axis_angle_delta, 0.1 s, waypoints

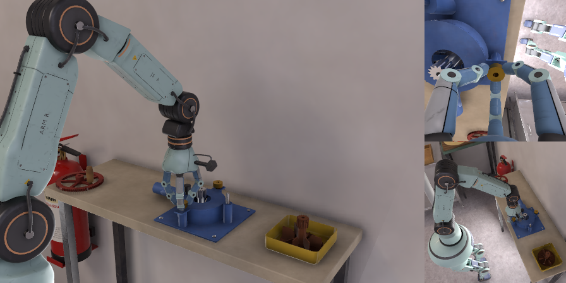R 404 -66 74, 0 -1 -100, -89 45 -1, 22, tips 0 -19 146, 18 10 146, -14 9 146. Base. Camera -453 -739 606, 78 53 -32, 56 -83 0

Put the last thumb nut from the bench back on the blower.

position: -0.2 -0.2 0.0; rotation: 0.00 0.00 -1.00 27.0; gripper: 0.7; thumb: 0.1 1.4 -0.6; index: -1.8 -1.2 -1.0; middle: 1.5 -0.8 -0.8
base: 0.0 0.0 0.0
